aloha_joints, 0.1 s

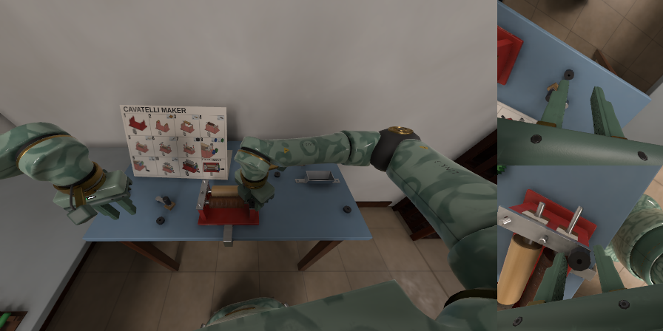R joints 80 28 -90 112 -142 107 110, 399 -79 124, 1 0 -100, -86 -50 -1, 34. L joints 122 57 -125 124 -110 83 -133, 395 259 198, 0 -1 -100, -14 99 -1, 29. Torso joints 334. Base. Camera 145 -15 588, 66 -13 -74, -19 -98 0
[2.130, 0.995, -2.190, 2.168, -1.923, 1.457, -2.329, 0.26, 1.401, 0.488, -1.573, 1.959, -2.475, 1.872, 1.924, 0.31, 0.334, 0.000, 0.000, 0.000]

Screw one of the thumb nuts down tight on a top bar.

[2.130, 0.995, -2.190, 2.168, -1.923, 1.457, -2.329, 0.26, 1.472, 0.489, -1.650, 1.954, -2.379, 1.775, 1.481, 0.31, 0.334, 0.000, 0.000, 0.000]
